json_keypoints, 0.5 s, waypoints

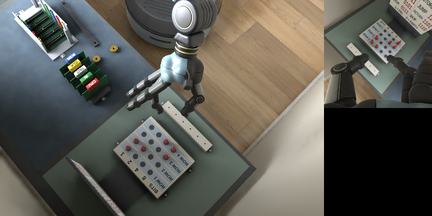R 983 195 958, 60 3 -80, 20 -97 11, 50, tips 0 -38 176, 30 124 158, 0 35 178, -30 125 157. Base. Camera 1255 201 1783, -31 -4 -95, -27 96 4
{"arm": {"points": [910.9, 191.3, 1054.2, 975.7, 229.7, 954.3, 989.8, 161.2, 962.0], "thumb": [0.0, -38.4, 175.9], "index": [30.3, 123.6, 158.1], "middle": [0.0, 35.3, 178.1], "ring": [-30.3, 124.9, 156.7]}, "base": [0.0, 0.0, 0.000]}

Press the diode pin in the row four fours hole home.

{"done": true}
